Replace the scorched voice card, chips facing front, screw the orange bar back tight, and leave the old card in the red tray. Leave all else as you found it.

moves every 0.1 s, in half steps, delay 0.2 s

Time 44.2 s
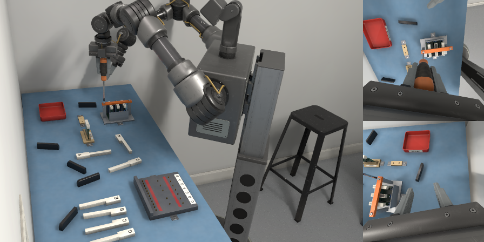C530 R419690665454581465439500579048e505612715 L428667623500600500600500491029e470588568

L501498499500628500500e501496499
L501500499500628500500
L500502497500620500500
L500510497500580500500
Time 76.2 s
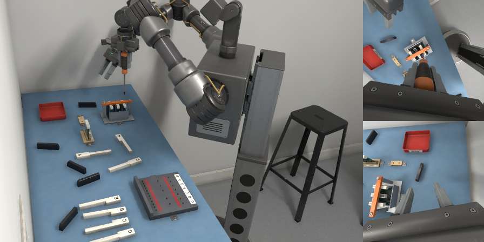C530 R419690665454581465439500579048e505612716 L450661632500600500590500456029e473587571

L517498506499586499500e497514508
L513498504500572500500e496510507
L511498503500556500500e496510504
L508498503500542500500e496510504
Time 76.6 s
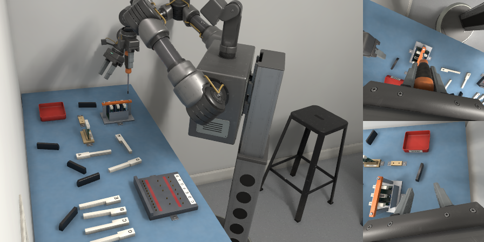C530 R419690665454581465439500579048e505612715 L454661633500600500547500412029e472589573

L504498501500524500500
L503498500
hold
hold
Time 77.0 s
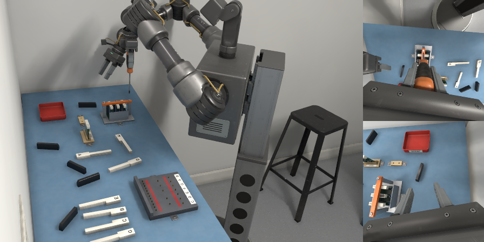C530 R419690665454581465439500579048e505612716 L455660634500600500523500403029e471591574

hold
L500514500
L499528499e492504494
L499538499e491502492
L499534499e493500493
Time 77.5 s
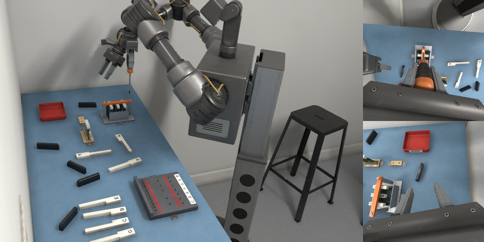C530 R419690665454581465439500579048e505612716 L455661634500600500523500403029e471591574

L500528500e494502494
L501520499e496502496
L501512499e497502497
Le499500499
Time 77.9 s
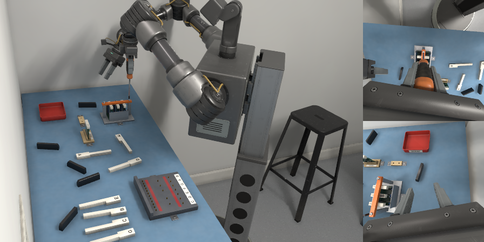C530 R419690665454581465439500579048e505612716 L455668634500600500523500403029e470592573

hold
hold
hold
L499506501500456500500e506494500
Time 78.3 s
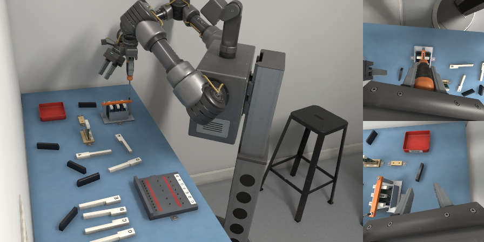C530 R419690665454581465439500579048e505612716 L455669634500600500523500403029e469592572

L499508501500412500500e504498501
L499508501500386500500e501502501
L499508501500380500500e500504503
L499508501500380500500e497504503
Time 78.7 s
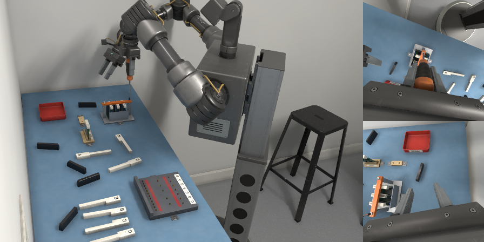C530 R419690665453581465439500579048e505612716 L455669634500600500556500417029e470591572

L499508501500380500500e497506503
L499508501500380500500e497504503
L497508500500380500500e499504501
L497508500500380500500e496504501
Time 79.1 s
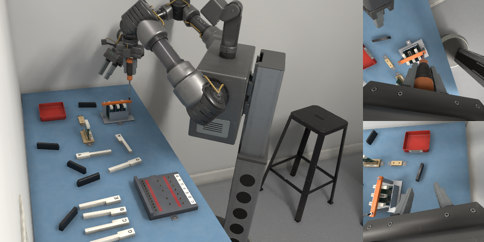C530 R419690665454581465439500579048e505612716 L455669634500600500599500484029e470591572

L497508500500380500500e496506501
L497508500500382500500e497504503
L497508500500380500500e499502501
L497508500500380500500e497504500
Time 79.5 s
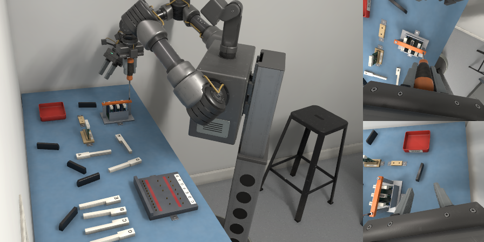C530 R419690665453581465439500579048e505612715 L455669634500600500580500560029e470591572

L499508499500382500500e496502499
L499508499499380501500e497502500
L499508499499380501500e497502500
L499508499499378501500e497504500
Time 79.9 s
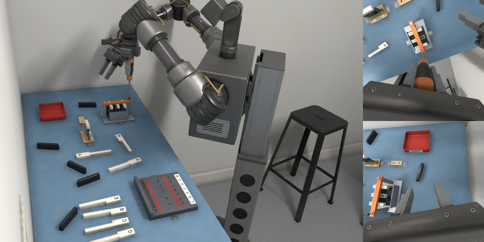C530 R419690665454581465439500579048e505612716 L455669634500600500513500599029e470591572

L499508499500382500500e497504500
L499508499500380500500e497502500
L500508500500380500500e499502501
L500508500499380501500e499504501
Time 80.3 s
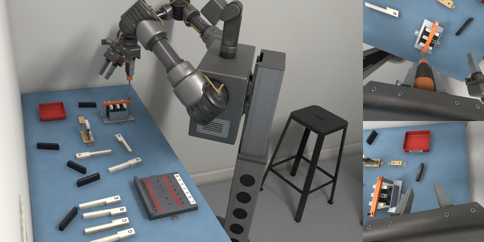C530 R419690665453581465439500579048e505612716 L455669633500600500437500578029e470591572

L500508500499388501500e499504501
L500508500500424500500e497502500
L499508499500466500500
hold
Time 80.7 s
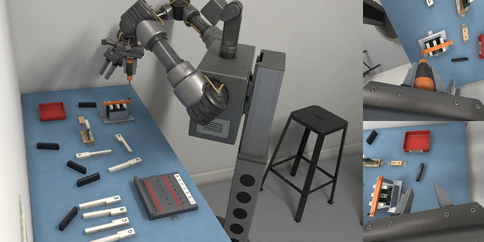C530 R419690665453581465439500579048e505612715 L455669633500600500401500512029e470591572

hold
hold
R511504472501506496482 L508488491501500501500
R523508441503510492500 L520470480504500504500
R534508407506516489500e463470452 L544462456510500504500
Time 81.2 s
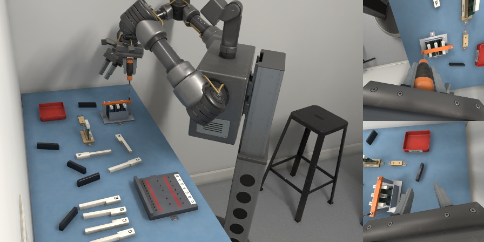C530 R419690665454581465439500579048e505612716 L455669633500600501400500505029e469591571

R542508392507520487500e452464435 L564472433516500507500
R546508383510522487500e443462418 L575480422520500508500
R545512387508520486500e442468408 L576484421520500508500
R538518397507518487500e443472401 L575486428518500510500
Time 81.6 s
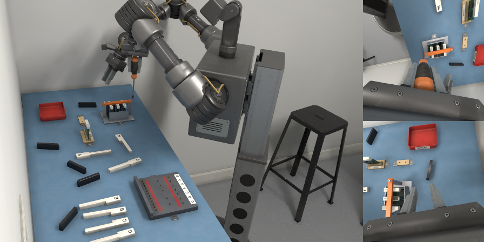C530 R425692650456585471447502585030e499608707 L462664627496600507400496505029e465585559

R528526412507518490500e446486407 L569486433517500508500
R513536436504512493500e453508428 L564486442516500507500
R496548459501506496500e462526451 L554490449513500504500
R486548480e472532472 L544492459510500504500
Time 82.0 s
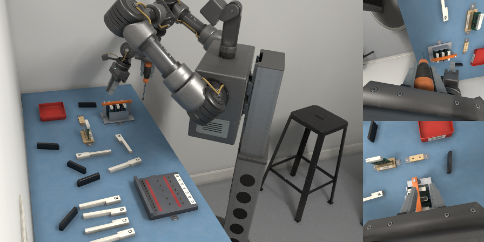C530 R432695629460590482459500591030e488602689 L477661612489597520401488503029e461581542

R486538492500502500500e480528486 L534494469507500504500
R492520497 L521496482
hold
hold
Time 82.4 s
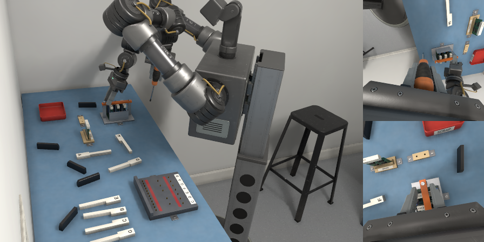C530 R431703624461591484462500592030e481608682 L486659603485595528401484502029e462578534

R500500500500498500470
hold
R501500501500500500500
hold
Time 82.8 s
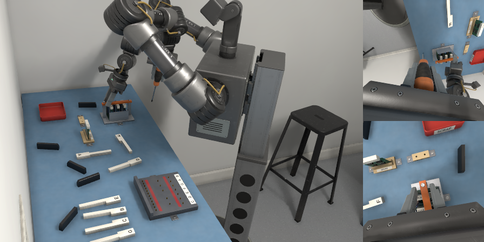C530 R430704623461591484462500592030e481608682 L487659602485595528401484502029e462577534

hold
hold
hold
hold
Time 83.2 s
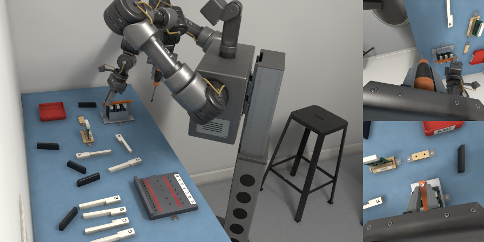C530 R430704623461591484462500592015e481608682 L487659602485595528401484502029e462577534

R500496500499500504500
R500492500497500506500
R500490500497500508500
R500492500497500508500
hold
R501498499499498501500
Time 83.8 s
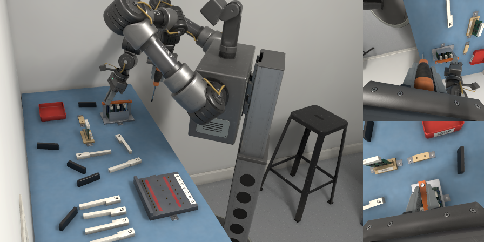C530 R430703623458589482462500593015e482608683 L487659602485595528401484502029e462577534

R503498494499494501500
R506498492499490501500
R504498493500490500500
hold
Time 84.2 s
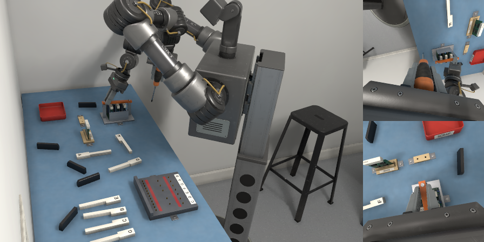C530 R430703623456588481461500592015e482608684 L487659602485595528401484502029e462577534

hold
hold
R503498497500496500500
R506498492500488500500
R511498483500478500500
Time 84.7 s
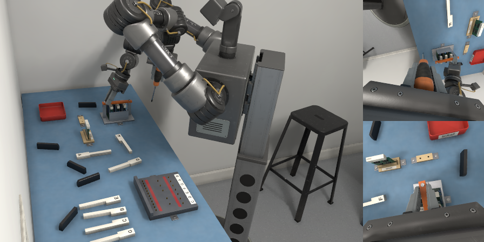C530 R431703622457588479457500590015e482609685 L487659602485595528401484502029e462577534

R517498475500468500500
R524498467500456500500
R530498465499450501500
R537498466499446501500e506502511
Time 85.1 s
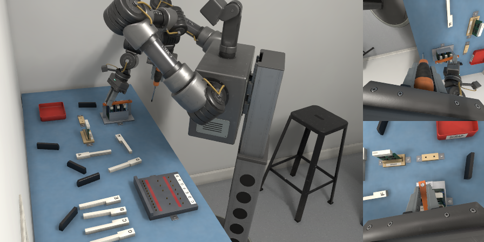C530 R433703619460588474446500584015e482609686 L487659602485595528401484502029e462577534

R541498467499442501500
R544500470499442499500
R544500476499446499500
R540498483499454499500
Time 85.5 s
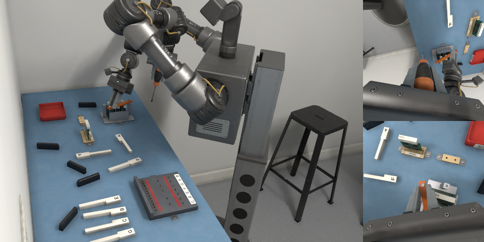C530 R439703612471588462420499559015e483610687 L487659602485595528401484502029e462577534

R534498489500460500500
R525502491504472499500
R518508496508482497500
R508510497511492497500
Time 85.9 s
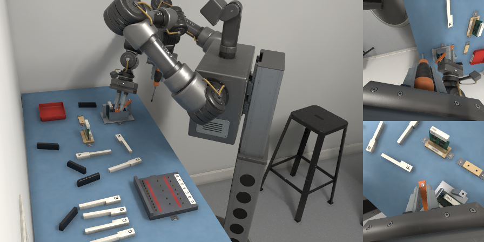C530 R447703608486588454405500530015e483611688 L487659602485595528401484502029e462577534

R504512499513496496500
hold
hold
R500500500501500501500
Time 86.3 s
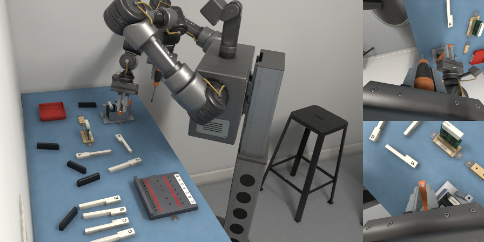C530 R449704608491591459402500522015e482609684 L487659602485595528401484502029e463577534

hold
hold
R500500500500500500511
hold
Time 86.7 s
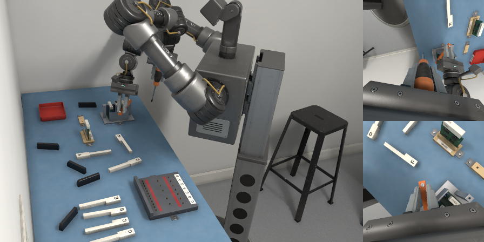C530 R449705608491592461402500521015e481609683 L487659602485595528401484502029e463577534

hold
hold
R497488506500496500494
R494466517501486499500
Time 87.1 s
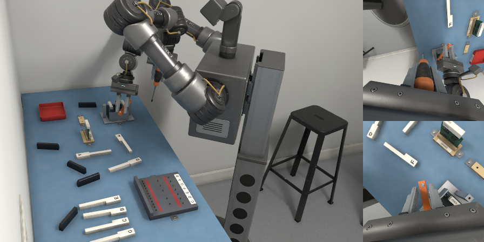C530 R449705608491592461402500521026e481609683 L487659602485595528401484502029e463577534

R486460537501468499500e520468511
R479478561500444500500e514480511
R472500574497432500500e503504511
R472514574496434499500e493526510
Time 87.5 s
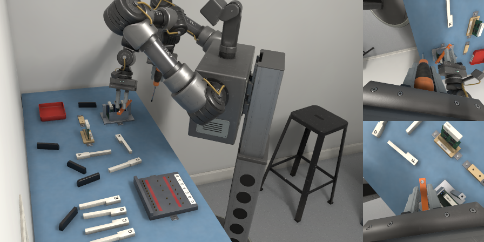C530 R448700611496592461401500512020e483606684 L487659602485595528401484502029e462577534

R477524559496448499500e487532501
R486536540496466499500e486536500
R493538518497482500500e486536500
R499534507500492500500e487532499
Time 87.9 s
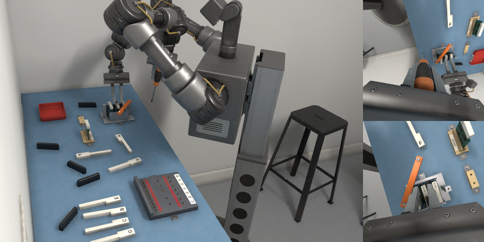C530 R443702625513591460405500470020e483609686 L487659602485595528401484502029e462577534

R500522503501498501480
R500510500
hold
hold
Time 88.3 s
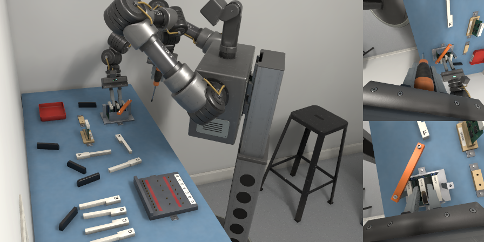C530 R442708627516590461408500462020e481614686 L487659602485595528401484502029e463577534

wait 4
R501494499
R500490500
R500482500
R501476499
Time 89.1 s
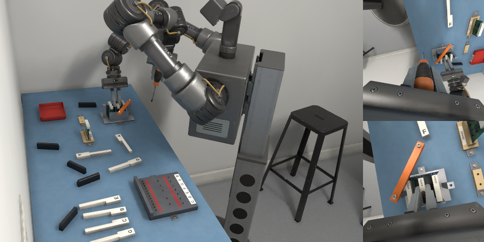C530 R442709628516591461408500462010e481615686 L487659602485595528401484502029e463577534

R500472500
R500480500
R500476500
R500472500
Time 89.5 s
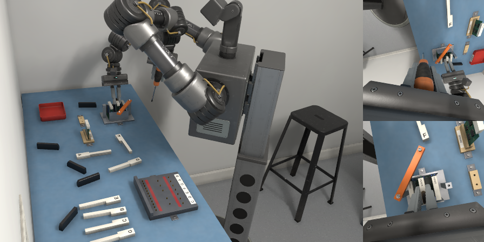C530 R442705627516591461408500462011e481612686 L487659602485595528401484502029e463577534

R501462501
R501452501
R503448500
R501446499
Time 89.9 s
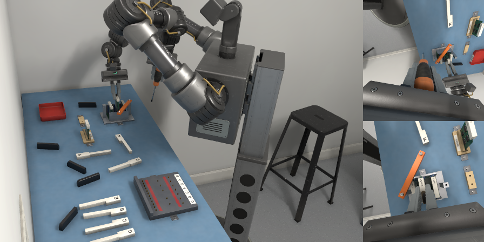C530 R442698628516591461407500462010e483609686 L487659602485595528401484502029e462577534

R500454500
R499464499
R500482500
hold
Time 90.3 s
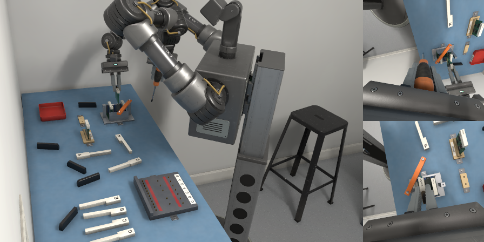C530 R442689628516591461408500462010e486603686 L487659602485595528401484502029e462577534

hold
R500500500
hold
R490494499499500504500
R469482497496502510500
R438486497492504520500
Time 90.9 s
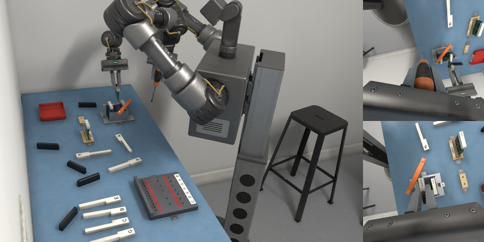C530 R442687627516591461408500462010e486602686 L487659602485595528401484502029e463577534

R405508496489508528500
R383530496486510537500
R370536495486510540500
R368536496486510542500
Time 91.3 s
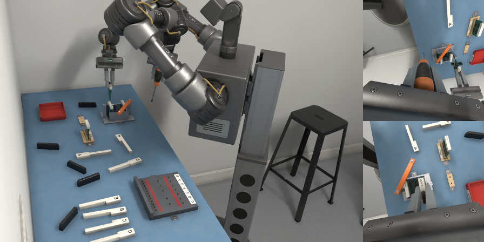C530 R431686627505590456407488465010e485604686 L487659602485595528401484502029e463577534

R368534496486510542500
R371532496487512544500
R376532497489512542500
R387530497490512538500
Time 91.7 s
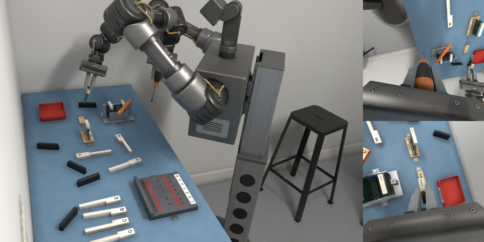C530 R406693626479583449412461473010e480616685 L487659602485595528401484502029e463577534

R400526499492510534500
R417518496493508527500
R432514497494506523500
R453510499497506517500
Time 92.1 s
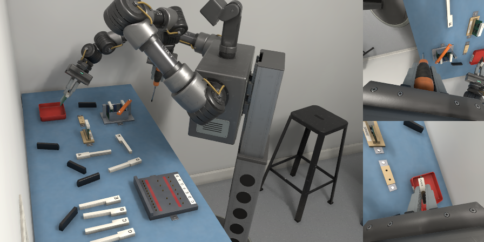C530 R383699626455571446423438482010e475630681 L487659602485595528401484502029e463577534

R477506500499504510500
hold
hold
hold
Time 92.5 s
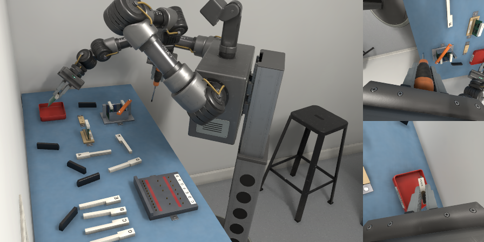C530 R373701625446564446430430486010e472638677 L487659602485595528401484502029e463577534

R500522500
R499544499
R500556497
R500548500
